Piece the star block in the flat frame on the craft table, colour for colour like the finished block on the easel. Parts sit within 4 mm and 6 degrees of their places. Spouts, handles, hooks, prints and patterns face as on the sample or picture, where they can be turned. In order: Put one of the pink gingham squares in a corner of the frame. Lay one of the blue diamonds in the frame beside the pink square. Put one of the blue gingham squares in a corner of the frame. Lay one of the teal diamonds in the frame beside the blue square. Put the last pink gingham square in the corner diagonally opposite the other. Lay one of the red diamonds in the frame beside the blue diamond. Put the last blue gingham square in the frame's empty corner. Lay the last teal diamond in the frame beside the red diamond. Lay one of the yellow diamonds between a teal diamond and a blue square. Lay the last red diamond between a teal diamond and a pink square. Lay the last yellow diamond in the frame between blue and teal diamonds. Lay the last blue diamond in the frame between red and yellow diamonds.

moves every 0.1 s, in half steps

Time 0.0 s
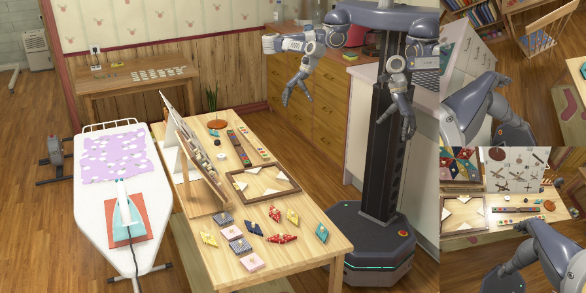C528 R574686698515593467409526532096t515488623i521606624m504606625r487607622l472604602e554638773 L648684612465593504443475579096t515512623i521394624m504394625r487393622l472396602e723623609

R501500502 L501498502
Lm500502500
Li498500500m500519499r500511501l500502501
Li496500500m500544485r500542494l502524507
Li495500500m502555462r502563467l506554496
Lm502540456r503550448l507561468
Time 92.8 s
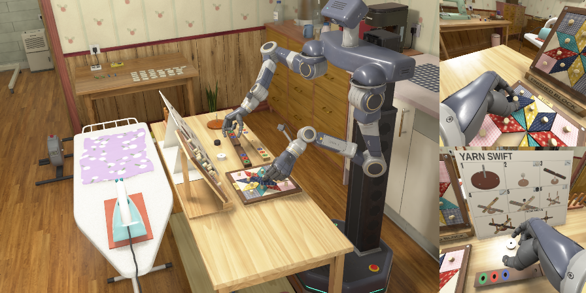C528 R499723700488582444402500522031t515515624i515578625m506543574r490540566l478539559e555655792 L531732623432572514521500598001t514465624i516443626m506456565r490459557l479460552e642730632

L553504573504466502500
L555512568504466502500m500499498r500499499l500499499
L543520551502472503500
L525530527501482502500
L510528510500490500500
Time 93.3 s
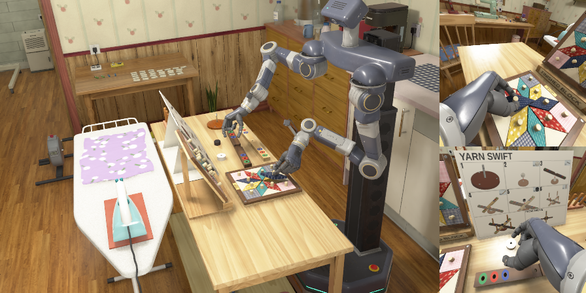C528 R499723700488582444402500522031t515515624i515578625m506543574r490540566l478539559e555655792 L542737636428569499497499600002t514465624i516443626m507455563r490458556l478459551e640731628

L505512502
L503502498
hold
hold
hold
L502500499502494499500
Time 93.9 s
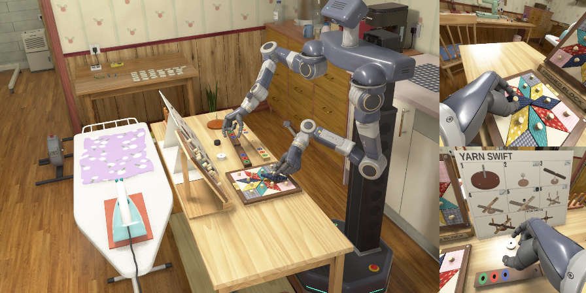C528 R499723700488582444402500522031t515515624i515578625m506543574r490540566l478539559e555655792 L542738636428570497495499600002t514465624i516443626m507455563r490458556l478459551e640731628

L503500501503488501500
L503504501501488502500
L503508501
L504510500
L508510498
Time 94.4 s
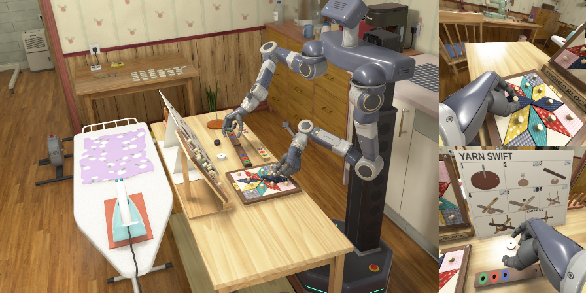C528 R499723700488582444402500522031t515515624i515578625m506543574r490540566l478539559e555655792 L542740637428569493489498599002t514465624i516443626m507455563r490458556l478459551e636731627

L511508496
L514504497
L511506499
L504510500500500496500
L499512498500500488500
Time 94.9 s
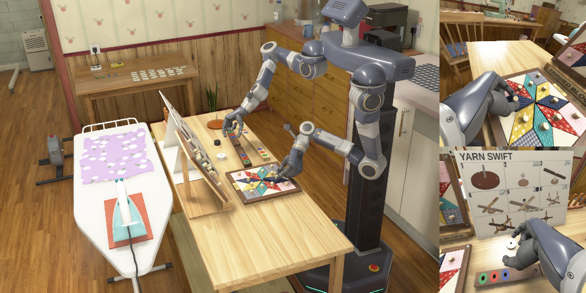C528 R499723700488582444402500522031t515515624i515578625m506543574r490540566l478539559e555655792 L544742636430571493489498599002t514465624i516443626m507455563r490458556l478459551e639731627

L495510498498500480500
L496506500499500482500
hold
hold
R504498500 Li503514495r499499500
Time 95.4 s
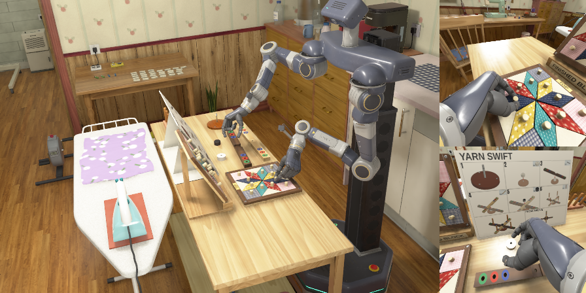C528 R499723700488582444402500522031t515515624i515578625m506543574r490540566l478539559e555655792 L544744636437578493488500599002t514465624i516443626m507455563r490458556l478459551e633732626

L502500499t501493498i501507498r500499500
L502502499t500501500i499500500r500501500
Lt500502500i499499500r500501500
L502500499t500503500i500497500
L502488499t500504500i500496500
L502468499t500505500i499494499m500500502r500500502l500501501
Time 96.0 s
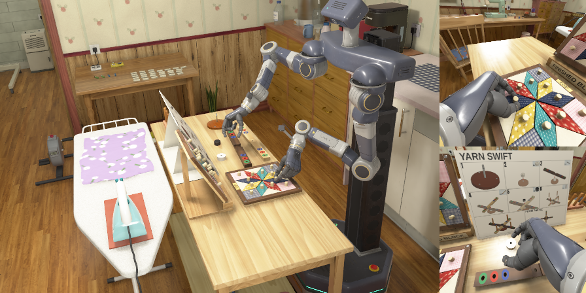C528 R499723700488582444402500522031t515515624i515578625m506543574r490540566l478539559e555655792 L544743636437578493488500599007t514469624i516439626m507455563r490458556l478459551e632732626

L507446489t500507500i499492499r500502503l501502503
L516430475t500514500i499486500m500501507r500501506l501502505
L527432455i500487500m500501504r500501504
L536444438i500491500m500503505
L542456428m500500505r500500502l500500502
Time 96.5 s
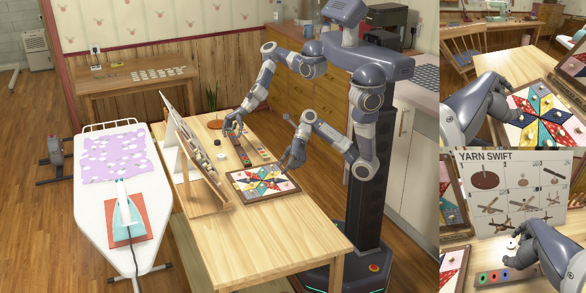C528 R499723700488582444402500522031t515515624i515578625m506543574r490540566l478539559e555655792 L549727627437578493489499599029t514483624i515423625m507457569r490460562l479461556e634732627

L546462423m500500505r500500502
L544466427t501501500r500500502l500500502
L539470432r500500502
L532476443r500500502l501500502
L525482458r500500502
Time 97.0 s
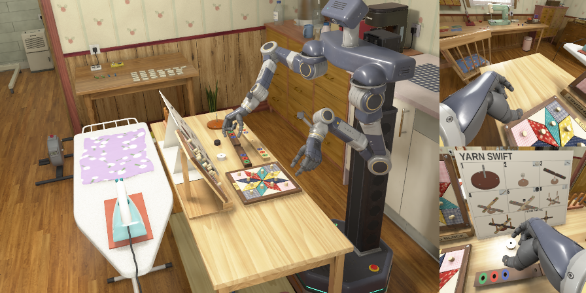C528 R499723700488582444402500522031t515515624i515578625m506543574r490540566l478539559e555655792 L559718608437578493489500599030t515485624i515422625m507457574r490460565l479461559e648729633

L516488475
hold
L503500498
hold
hold
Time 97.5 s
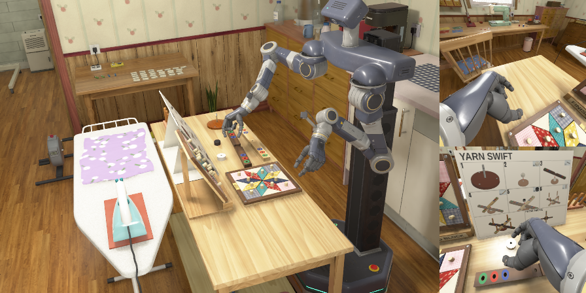C528 R499723700488582444402500522031t515515624i515578625m506543574r490540566l478539559e555655792 L561716605437578493488500599030t515485624i515422625m507457574r490460566l479461560e650728634

hold
hold
hold
hold
hold
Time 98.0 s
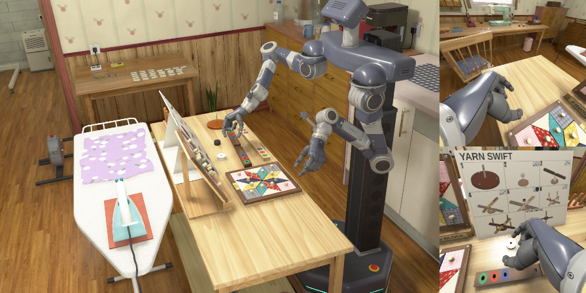C528 R499723700488582444402500522031t515515624i515578625m506543574r490540566l478539559e555655792 L561717605437578493488500599030t515485624i515422625m507457574r490460566l479461560e650728634

hold
hold
hold
hold
hold
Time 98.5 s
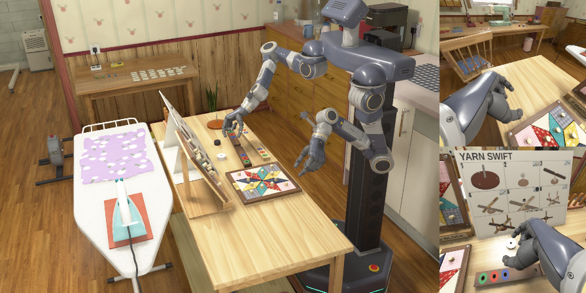C528 R499723700488582444402500522031t515515624i515578625m506543574r490540566l478539559e555655792 L561717605437578493488500599030t515485624i515422625m507457574r490460566l479461560e650728634

done
